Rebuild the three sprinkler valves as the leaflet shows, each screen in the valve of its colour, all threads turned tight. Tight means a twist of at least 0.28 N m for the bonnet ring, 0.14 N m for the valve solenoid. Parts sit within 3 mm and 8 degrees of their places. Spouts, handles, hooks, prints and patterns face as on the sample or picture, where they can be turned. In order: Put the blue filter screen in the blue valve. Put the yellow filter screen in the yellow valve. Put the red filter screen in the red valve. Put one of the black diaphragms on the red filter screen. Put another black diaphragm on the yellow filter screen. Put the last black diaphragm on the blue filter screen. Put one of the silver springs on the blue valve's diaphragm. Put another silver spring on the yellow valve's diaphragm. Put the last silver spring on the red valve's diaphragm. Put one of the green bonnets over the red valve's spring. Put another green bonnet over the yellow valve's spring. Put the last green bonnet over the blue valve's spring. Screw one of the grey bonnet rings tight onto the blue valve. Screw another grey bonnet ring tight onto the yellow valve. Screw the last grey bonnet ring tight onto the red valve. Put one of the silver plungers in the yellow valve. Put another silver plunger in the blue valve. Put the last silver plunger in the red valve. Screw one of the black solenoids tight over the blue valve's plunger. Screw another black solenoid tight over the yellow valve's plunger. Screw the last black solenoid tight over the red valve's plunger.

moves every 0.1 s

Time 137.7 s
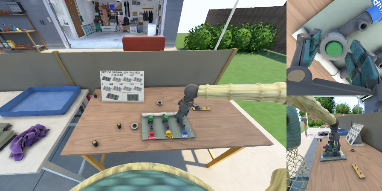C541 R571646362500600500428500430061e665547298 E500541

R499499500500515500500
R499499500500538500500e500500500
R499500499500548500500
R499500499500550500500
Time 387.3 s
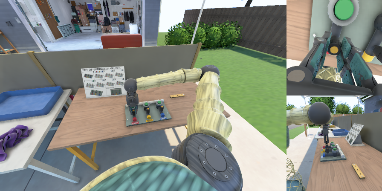C541 R481643370500600500600500505023e600574384 E459541

R500500500500550501500
R500500500500550500500e501502499
R500500500500550500500
R499500500500550501500
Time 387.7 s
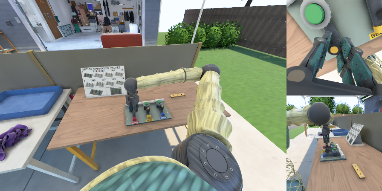C541 R481640370500600500576500435023e600572384 E459541

R499500500500550500500e499500501
R499500500500539500500
R500500500500519501500
hold
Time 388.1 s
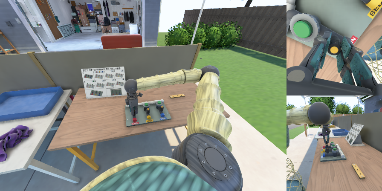C541 R481643370500600500540500408023e600574384 E459541

hold
hold
R499500500500498500511
R499500500500493500500
R500500500500475500500
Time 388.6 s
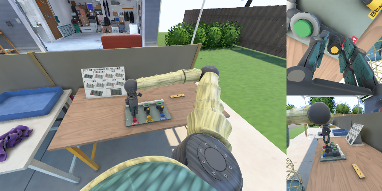C541 R481642370500600500544500410035e600574384 E459541

R500499500500458500500
R500499499500450500500e501502500
R500500499500448500500
R500501500500448500500
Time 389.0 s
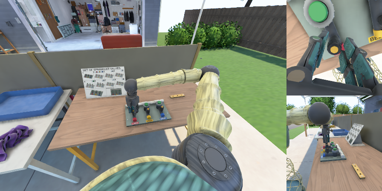C541 R481642370500600500592500460035e600574384 E459541

R500500500500448500500
R500499500500448500500e500502500
R499499500500449501500
R500500500500449501500
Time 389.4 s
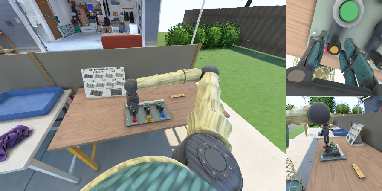C541 R481642370500600499593501536035e600574384 E459541

R500500500501448500500
R500500499501448500500e500501500
R500500499501448500500
R500500500500449500500
